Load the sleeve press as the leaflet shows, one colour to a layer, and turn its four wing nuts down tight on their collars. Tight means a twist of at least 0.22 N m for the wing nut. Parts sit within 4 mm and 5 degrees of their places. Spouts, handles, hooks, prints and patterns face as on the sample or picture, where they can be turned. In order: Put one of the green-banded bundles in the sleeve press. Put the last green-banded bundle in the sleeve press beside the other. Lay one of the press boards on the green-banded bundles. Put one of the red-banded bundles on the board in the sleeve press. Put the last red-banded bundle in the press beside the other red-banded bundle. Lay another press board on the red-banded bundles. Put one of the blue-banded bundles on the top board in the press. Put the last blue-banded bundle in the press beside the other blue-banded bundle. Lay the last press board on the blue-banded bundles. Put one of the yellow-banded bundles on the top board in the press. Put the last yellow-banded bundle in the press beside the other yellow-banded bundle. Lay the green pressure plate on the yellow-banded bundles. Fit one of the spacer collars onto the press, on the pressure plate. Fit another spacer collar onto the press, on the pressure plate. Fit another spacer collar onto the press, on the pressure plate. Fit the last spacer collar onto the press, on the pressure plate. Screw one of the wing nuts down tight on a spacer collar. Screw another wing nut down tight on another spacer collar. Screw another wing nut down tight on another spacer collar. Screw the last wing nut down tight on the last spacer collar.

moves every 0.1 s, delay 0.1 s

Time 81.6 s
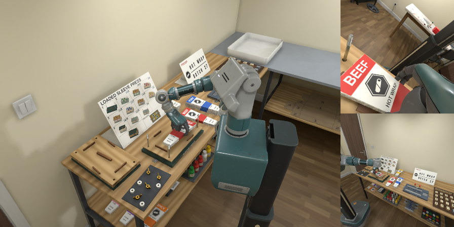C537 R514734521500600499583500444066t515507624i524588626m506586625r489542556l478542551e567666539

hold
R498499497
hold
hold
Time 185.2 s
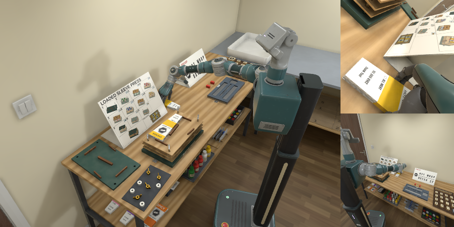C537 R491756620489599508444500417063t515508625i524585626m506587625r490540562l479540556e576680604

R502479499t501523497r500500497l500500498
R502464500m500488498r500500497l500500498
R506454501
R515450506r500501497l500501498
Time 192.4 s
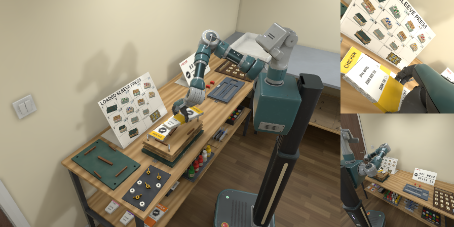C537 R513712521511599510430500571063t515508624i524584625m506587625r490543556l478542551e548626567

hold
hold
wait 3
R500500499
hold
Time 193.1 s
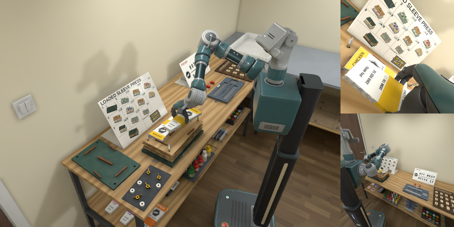C537 R513713520510599511427500568063t515508624i524584625m506586625r490543556l478542551e548627568

hold
hold
R499508494500493500500
R497517490500486500500
R497526491500487500500e492526503
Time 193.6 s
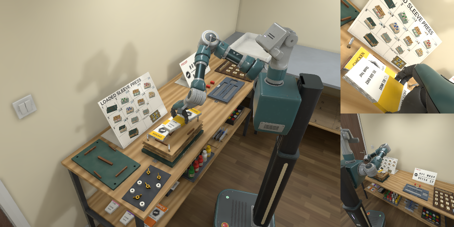C537 R512715519510599511423500564063t515508624i524584625m506586625r490543556l478542551e547628567

R499528494500493500500e491532505
R500526498
R501518499t502524497i499488499m500488498
R501509498
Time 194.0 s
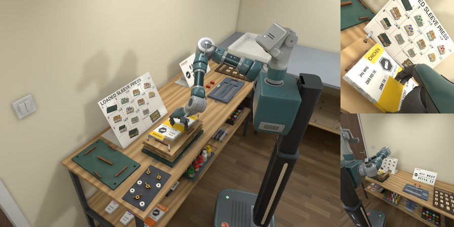C537 R511726518509599512417501556063t515508624i524584625m506587625r490543556l478542551e544638568

hold
hold
hold
R500502499502500500500e498506499
R500505498503500499500e496513497
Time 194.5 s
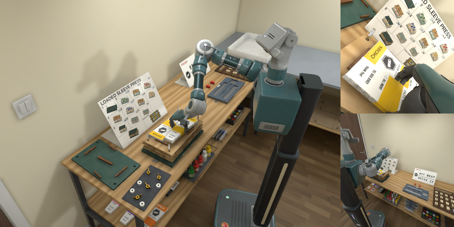C537 R511727517509599512417500556063t515508624i524584625m506586625r490543556l478542551e544639568

R501508497e496515498
R500508498502501499500e497514500
R500507498
R501506499
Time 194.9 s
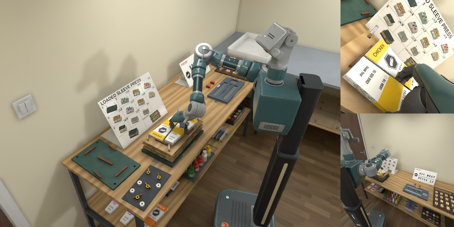C537 R511730517510598515418500557063t515508624i524584625m506586625r490543556l478542551e543645567

hold
hold
hold
R500501499t501518499i499491500m500491499
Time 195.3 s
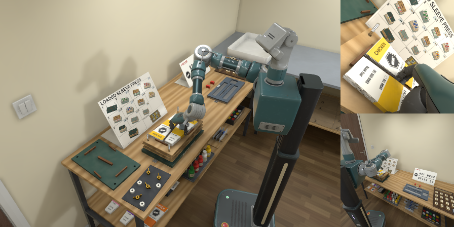C537 R511732517510598515418499557063t515508624i524584625m506586625r490543556l478542551e542645567

Rt500506500i500497500m500497500
Rt500499500i500501500m500501500
R501500499t500499500i500502500m500501500
R501495498t500499500i500503500m500502500
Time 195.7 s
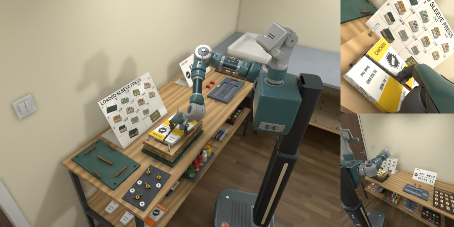C537 R511732517510598515418499557066t515505624i524585625m506587625r490543556l478542551e542646567

R501490498t500499500i500503500m500503500
R501487498t500495500i500506500m500506500r500499501l500499501
R502489499t500496500m500503500r500500503l501497503
R501493499r500498506l500499504
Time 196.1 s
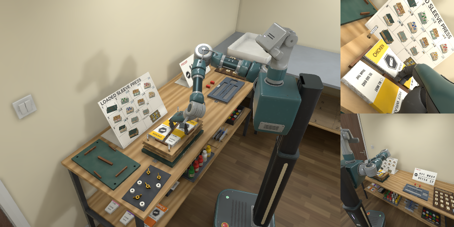C537 R512728517510598515418500557074t515502624i524590625m506592625r490542557l478541551e543643567

Rr500499503l501499503
Rr500497504l501500505
Rr500498504
R501499500t500503500i500497500m500497500r500500505l500500504
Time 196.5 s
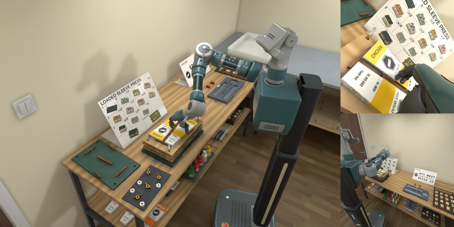C537 R512727517510598515418500557076t515501624i524592625m506592625r490540562l479539557e543643567

R499497503500503500500t500508500i500491500m500492500r500501503
R496495508499506501500t500512500i500487500m500488500
R492495515499511501500t500512500i500488500m500488500
R489497521499514501500t500511500i500488500m500488500
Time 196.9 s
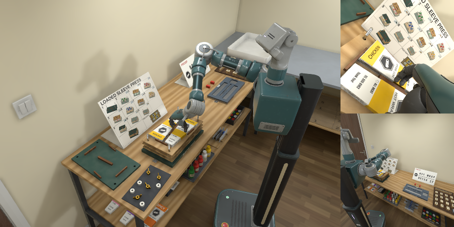C537 R510726519510598514421500561056t515510624i524581625m506582626r490540566l478539560e544642569

R487499524499517501500t500510500i500495500m500495500
R487499525499518502500t500502500i500495500m500495500
R486498526499518502500t500503500
R486498526499519502500i500499500
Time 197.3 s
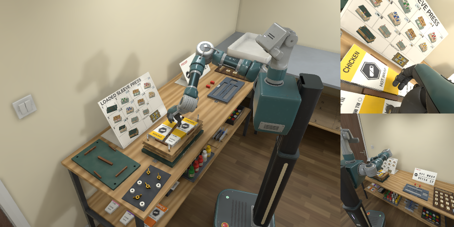C537 R505725529511599510438500578038t515519625i524572625m506573626r490540566l478539560e546643574

R486498526499519502500t500510498i499496499m500495498r500500498l501500499
R487498526499518502500t500501500i500499500m500499500r500499500l501500500
R487498526499518502500t500499500i500501500m500501500r500500501
R487499526500518502500r500500501
